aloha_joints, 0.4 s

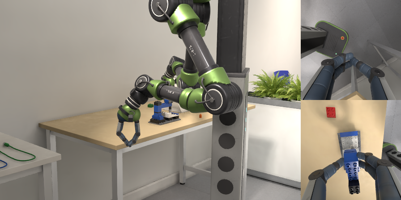R joints 66 10 102 24 -81 143, 318 -644 906, -2 2 -100, -90 44 3, 25, tips 0 -21 144, 12 21 146, -12 22 146. L joints -27 -43 139 -30 -70 -129, 252 192 882, 0 0 -100, 94 35 0, 0, tips 0 6 144, 12 -3 146, -12 -3 146. Torso joints 661. Base. Camera -267 1553 1310, 30 -94 -17, -95 -30 0
[-0.472, -0.742, 2.435, -0.528, -1.224, -2.253, 0.00, 0.000, 0.006, 0.144, 0.012, -0.003, 0.146, -0.012, -0.003, 0.146, 1.147, 0.175, 1.773, 0.420, -1.415, 2.499, 0.20, 0.000, -0.021, 0.144, 0.012, 0.021, 0.146, -0.012, 0.022, 0.146, 0.661, 0.000, 0.000, 0.000]

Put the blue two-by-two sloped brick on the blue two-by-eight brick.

[-0.477, -0.739, 2.435, -0.531, -1.231, -2.251, 0.00, 0.000, 0.006, 0.144, 0.012, -0.001, 0.145, -0.012, -0.001, 0.145, 1.152, 0.174, 1.742, 0.431, -1.399, 2.491, 0.08, 0.000, 0.006, 0.132, 0.012, -0.001, 0.137, -0.012, -0.001, 0.138, 0.661, 0.000, 0.000, 0.000]
